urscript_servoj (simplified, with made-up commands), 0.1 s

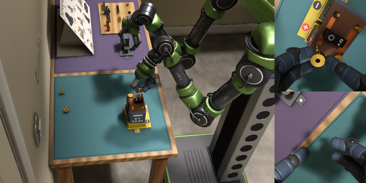R joints -2 11 138 -30 -112 -156, 461 -260 173, 4 -2 -100, -74 67 -4, 30, tips 0 -24 146, 12 23 147, -12 23 146. L joints -40 14 129 -43 -112 -141, 442 15 160, 9 0 -100, 90 43 8, 13, tips 0 14 144, 12 -16 145, -12 -15 146. Torso joints 589. Base. Camera 677 1080 1365, -14 -65 -75, -99 14 6
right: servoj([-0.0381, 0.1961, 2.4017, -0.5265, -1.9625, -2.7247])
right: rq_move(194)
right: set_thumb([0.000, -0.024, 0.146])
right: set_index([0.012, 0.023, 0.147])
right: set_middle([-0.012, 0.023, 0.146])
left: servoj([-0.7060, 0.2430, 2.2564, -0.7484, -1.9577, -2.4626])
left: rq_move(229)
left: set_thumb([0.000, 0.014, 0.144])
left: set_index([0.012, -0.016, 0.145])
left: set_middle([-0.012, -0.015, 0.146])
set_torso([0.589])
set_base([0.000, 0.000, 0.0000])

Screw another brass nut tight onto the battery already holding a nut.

right: servoj([-0.0381, 0.1954, 2.4034, -0.5266, -1.9626, -2.7248])
right: set_thumb([0.000, -0.025, 0.146])
right: set_middle([-0.012, 0.023, 0.147])
left: servoj([-0.7074, 0.2392, 2.2552, -0.7433, -1.9633, -2.4563])
left: rq_move(255)
left: set_thumb([0.000, 0.008, 0.142])
left: set_index([0.012, -0.010, 0.143])
left: set_middle([-0.012, -0.009, 0.144])
set_base([0.000, 0.000, 0.0001])
